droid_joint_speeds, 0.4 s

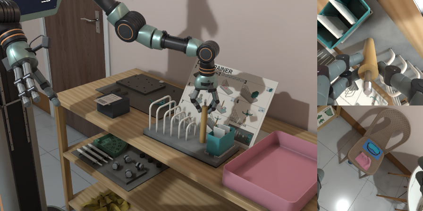R joints 8 14 137 6 -104 62, 505 -285 1231, 65 -9 -75, 41 -79 45, 126, tips 0 -75 146, 12 74 147, -12 74 147. L joints 38 16 46 13 -84 26, 587 399 959, 0 0 -100, -79 -61 0, 15, tips 0 16 145, 12 -17 147, -12 -15 147. Torso joints 930. Base. Camera 1174 -803 1606, -50 75 -43, 83 56 1

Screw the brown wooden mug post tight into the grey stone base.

[0.00, 0.01, 0.00, 0.01, 0.00, 0.01, 0.00, 0.000, 0.000, 0.000, 0.000, 0.000, 0.000, 0.000, 0.000, 0.000, -0.02, 0.01, 0.03, 0.02, -0.01, -1.94, 1.00, 0.000, 0.000, 0.000, 0.000, 0.003, 0.000, 0.000, 0.000, 0.000, 0.000, 0.000, 0.000, 0.000]
